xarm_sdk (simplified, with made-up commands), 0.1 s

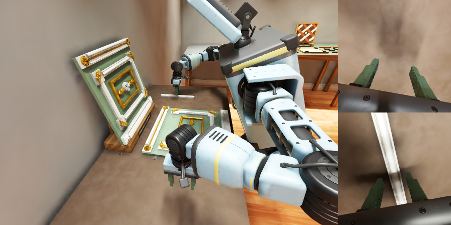R 462 -379 40, 0 1 -100, 0 100 1, 44. L 298 452 98, 0 0 -100, 100 -1 0, 63. Base. Camera 244 794 623, 21 -81 -54, -98 -22 -5
right.set_servo_cartesian([462.1, -379.0, 40.3, 179.6, -0.2, -179.8])
right.set_gripper_position(340)
left.set_servo_cartesian([297.8, 451.8, 97.6, -179.9, 0.0, 89.5])
left.set_gripper_position(487)
base.move(0.0, 0.0, 0.0)

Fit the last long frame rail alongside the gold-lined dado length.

right.set_servo_cartesian([462.5, -378.4, 36.9, 179.8, 0.0, -179.8])
left.set_servo_cartesian([297.7, 452.0, 97.6, -179.9, 0.0, 89.5])
base.move(-0.1, 0.1, 0.0)
